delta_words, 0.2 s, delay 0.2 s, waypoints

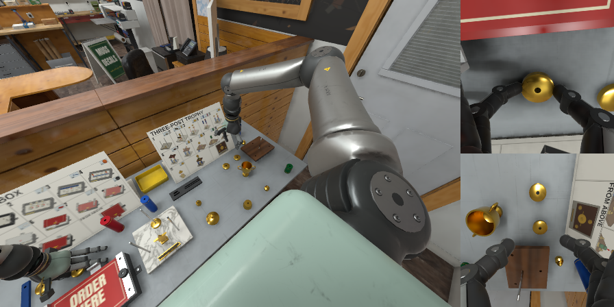R 10 561 566, 0 100 -1, -71 1 71, 56, tips 0 -38 144, 23 101 131, 0 36 147, -23 102 129. L -571 716 52, 0 100 0, -86 0 -51, 36, tips 0 28 145, 23 -95 136, 0 -26 146, -23 -95 136. Base. Camera 733, 0 75 66, 100 0 0

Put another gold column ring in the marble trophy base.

R near 1 tipaway 0 open 1t500500500i500502498m500500500r500500501 L up 9 away 1 tipaway 0 close 15t500489497i500506504m500515496r500506504 B500500500
